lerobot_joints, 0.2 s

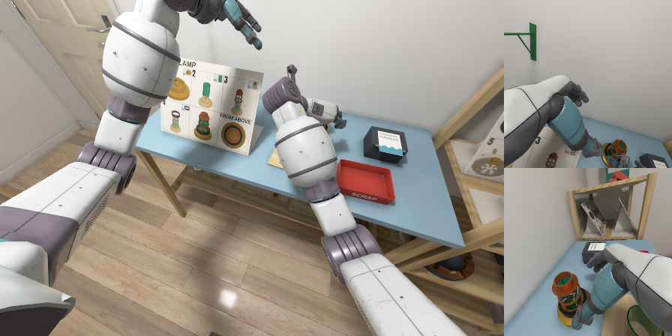R joints 68 -2 -35 88 -37 -113 121, 855 -57 122, 64 -9 -76, -9 -99 4, 114, tips 21 -9 153, 34 125 155, 9 125 155. L joints 77 33 -15 104 52 -80 66, 850 196 371, 23 -73 -64, -95 -31 1, 99, tips 21 2 153, 30 -118 155, 6 -118 154. Torso joints 422. Base. Camera 215 21 568, 60 18 -78, 28 -96 0
{"right_j1.pos": 68.3, "right_j2.pos": -1.9, "right_j3.pos": -35.1, "right_j4.pos": 88.0, "right_j5.pos": -37.3, "right_j6.pos": -113.4, "right_j7.pos": 120.5, "right_grip.pos": 96, "right_thumb_x.pos": 21.3, "right_thumb_y.pos": -9.0, "right_thumb_z.pos": 153.3, "right_index_x.pos": 33.7, "right_index_y.pos": 125.4, "right_index_z.pos": 154.7, "right_middle_x.pos": 8.9, "right_middle_y.pos": 125.1, "right_middle_z.pos": 154.6, "left_j1.pos": 77.2, "left_j2.pos": 33.2, "left_j3.pos": -14.6, "left_j4.pos": 103.9, "left_j5.pos": 52.0, "left_j6.pos": -79.9, "left_j7.pos": 65.6, "left_grip.pos": 83, "left_thumb_x.pos": 21.4, "left_thumb_y.pos": 1.7, "left_thumb_z.pos": 153.3, "left_index_x.pos": 29.8, "left_index_y.pos": -117.6, "left_index_z.pos": 154.8, "left_middle_x.pos": 5.9, "left_middle_y.pos": -117.7, "left_middle_z.pos": 154.4, "t1.pos": 422.2, "forward.pos": 0.0, "left.pos": 0.0, "turn_left.pos": 0.0}

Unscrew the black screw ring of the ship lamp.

{"right_j1.pos": 69.7, "right_j2.pos": -4.7, "right_j3.pos": -33.2, "right_j4.pos": 83.1, "right_j5.pos": -40.1, "right_j6.pos": -115.1, "right_j7.pos": 120.9, "right_grip.pos": 96, "right_thumb_x.pos": 21.4, "right_thumb_y.pos": -9.3, "right_thumb_z.pos": 153.5, "right_index_x.pos": 33.7, "right_index_y.pos": 125.5, "right_index_z.pos": 155.0, "right_middle_x.pos": 8.9, "right_middle_y.pos": 124.9, "right_middle_z.pos": 153.8, "left_j1.pos": 77.2, "left_j2.pos": 33.1, "left_j3.pos": -14.7, "left_j4.pos": 103.9, "left_j5.pos": 51.8, "left_j6.pos": -79.6, "left_j7.pos": 65.4, "left_grip.pos": 83, "left_thumb_x.pos": 21.7, "left_thumb_y.pos": 1.5, "left_thumb_z.pos": 153.2, "left_index_x.pos": 29.8, "left_index_y.pos": -117.6, "left_index_z.pos": 154.8, "left_middle_x.pos": 5.9, "left_middle_y.pos": -116.9, "left_middle_z.pos": 154.4, "t1.pos": 422.6, "forward.pos": 0.2, "left.pos": 0.1, "turn_left.pos": 0.0}
